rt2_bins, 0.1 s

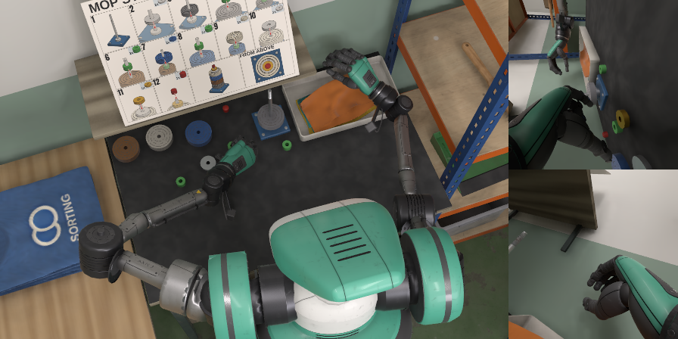R 710 -119 134, 62 71 -34, 27 21 94, 20, tips 15 29 124, 21 64 125, 4 65 125, -12 64 122, -28 67 109. L 529 162 63, 75 16 -64, -28 96 -8, 59, tips 15 6 125, 15 -92 126, 6 -44 74, -10 -40 66, -21 -39 60. Base. Camera -278 143 1709, 41 -1 -91, -12 -99 -4

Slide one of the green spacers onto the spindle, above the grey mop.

0 128 128 128 128 128 128 201 128 128 128 128 128 128 128 128 128 128 128 128 128 128 128 129 129 127 130 129 126 134 128 127 128 128 131 128 128 128 128 128 128 128 128 128 128 128 128 128
